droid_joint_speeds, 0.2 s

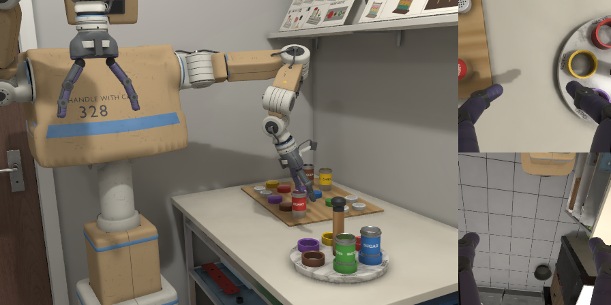R joints 141 -2 -120 71 -83 58 62, 394 -113 469, 0 0 -100, 0 100 0, 126, tips 0 -74 146, 0 74 147. L joints 104 70 -133 128 -78 -32 -48, 257 504 143, 11 36 -93, 96 -28 0, 75, tips 0 46 146, 0 -46 147. Torso joints 621. Base. Camera 1365 -340 568, -86 46 -21, 48 88 -4

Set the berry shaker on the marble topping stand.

[0.00, 0.00, -0.01, 0.00, 0.00, 0.00, -0.01, 0.00, 0.000, 0.000, 0.000, 0.000, 0.000, 0.000, 0.27, 1.29, 0.05, 0.24, -0.12, -0.14, -1.05, 0.41, 0.000, 0.000, 0.000, 0.000, 0.000, 0.000, 0.000, 0.000, 0.000, 0.00]
